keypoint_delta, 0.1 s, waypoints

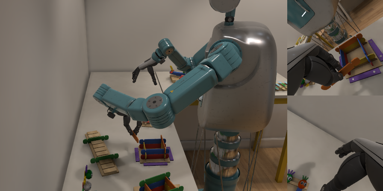R 17 556 1464, 0 100 0, -96 0 28, 96, tips 15 -12 123, 21 106 124, 4 106 125. L -32 648 1093, 7 100 3, -92 7 -38, 0, tips 15 -40 124, 24 -53 125, 6 -53 125. Base. Camera 1508, 1 40 92, 100 -2 0

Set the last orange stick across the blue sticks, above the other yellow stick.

R500500499 L539505484497500496509500488t501489496i499504498m500504498 B500500500
